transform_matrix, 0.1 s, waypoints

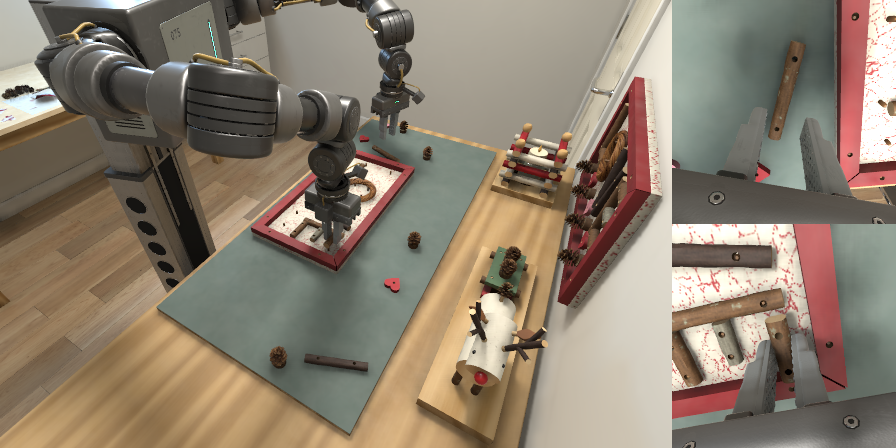R 490 -211 58, -1 0 -100, 95 -33 0, 14. L 566 225 92, 0 0 -100, -63 -78 0, 29. Base. Camera 619 -780 630, -15 72 -68, 98 21 0
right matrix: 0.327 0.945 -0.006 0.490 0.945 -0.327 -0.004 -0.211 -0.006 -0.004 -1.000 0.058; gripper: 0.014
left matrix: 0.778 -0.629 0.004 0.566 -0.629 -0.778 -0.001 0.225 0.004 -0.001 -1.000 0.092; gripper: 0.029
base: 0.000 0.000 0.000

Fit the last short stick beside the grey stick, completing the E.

right matrix: 0.319 0.948 -0.005 0.489 0.948 -0.319 -0.004 -0.211 -0.006 -0.003 -1.000 0.051; gripper: 0.000
left matrix: 0.782 -0.623 0.004 0.566 -0.623 -0.782 0.002 0.225 0.002 -0.004 -1.000 0.092
base: 0.000 0.000 0.001
